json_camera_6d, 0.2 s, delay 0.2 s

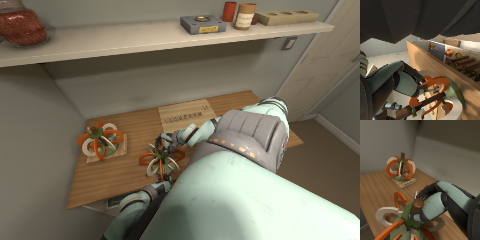R -92 132 623, -41 77 48, -56 -63 54, 36, tips 13 15 105, 18 63 105, 3 64 105. L -76 262 606, -15 -10 98, -98 12 -14, 1, tips 12 -30 104, 18 -44 105, 2 -43 105. Base. Head -57 49. Camera 745, 0 -65 -76
{"right": {"position": [-0.092, 0.132, 0.623], "rotation": [-0.718, 0.046, -0.695, -0.559, -0.633, 0.536], "gripper": 0.036, "thumb": [0.013, 0.015, 0.105], "index": [0.018, 0.063, 0.105], "middle": [0.003, 0.064, 0.105]}, "left": {"position": [-0.076, 0.262, 0.606], "rotation": [0.108, 0.987, 0.119, -0.983, 0.124, -0.137], "gripper": 0.001, "thumb": [0.012, -0.030, 0.104], "index": [0.018, -0.044, 0.105], "middle": [0.002, -0.043, 0.105]}, "base": [0.000, 0.000, 0.000], "head": [-0.994, 0.855]}

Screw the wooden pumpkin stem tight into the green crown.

{"right": {"position": [-0.092, 0.131, 0.622], "rotation": [-0.364, 0.264, -0.893, -0.907, -0.319, 0.276], "gripper": 0.037, "thumb": [0.013, 0.015, 0.105], "index": [0.018, 0.064, 0.105], "middle": [0.003, 0.064, 0.105]}, "left": {"position": [-0.078, 0.262, 0.606], "rotation": [0.110, 0.987, 0.119, -0.983, 0.126, -0.136], "gripper": 0.000, "thumb": [0.013, -0.045, 0.099], "index": [0.017, -0.039, 0.103], "middle": [0.004, -0.034, 0.099]}, "base": [0.000, 0.000, 0.000], "head": [-0.993, 0.855]}
